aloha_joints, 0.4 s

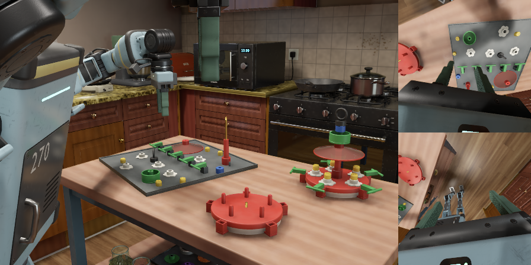R joints 141 45 -89 91 118 -115 52, 422 -265 426, 0 0 -100, 0 -100 0, 110. L joints 122 86 -87 128 104 -105 60, 310 396 236, 0 -1 -100, -27 96 -1, 50. Torso joints 489. Base. Camera 399 -795 473, 2 97 -25, 100 -2 -2
[2.131, 1.498, -1.517, 2.239, 1.822, -1.832, 1.045, 0.45, 2.454, 0.782, -1.555, 1.581, 2.061, -2.009, 0.913, 1.00, 0.489, 0.000, 0.000, 0.000]

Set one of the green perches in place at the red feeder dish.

[2.023, 1.710, -1.548, 2.142, 1.663, -1.767, 0.791, 0.25, 2.454, 0.782, -1.555, 1.581, 2.061, -2.009, 0.913, 1.00, 0.489, 0.000, 0.000, 0.000]
